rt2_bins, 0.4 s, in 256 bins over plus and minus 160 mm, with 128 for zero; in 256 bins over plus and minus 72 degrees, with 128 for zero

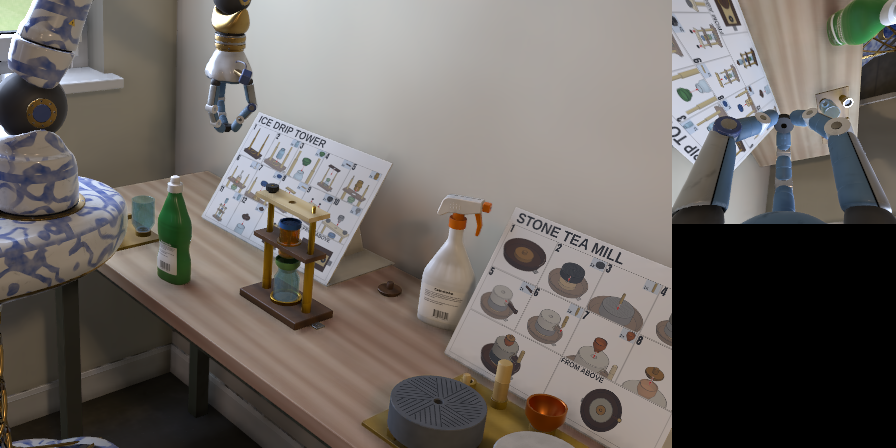R 472 37 963, 0 0 -100, -70 71 0, 17, tips 0 -16 146, 13 9 146, -15 8 146. Base. Camera -511 -1317 1441, 64 67 -37, 74 -67 8

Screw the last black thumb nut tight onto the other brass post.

0 128 128 128 128 128 128 252 128 128 128 128 128 128 128 128 128 118 66 128
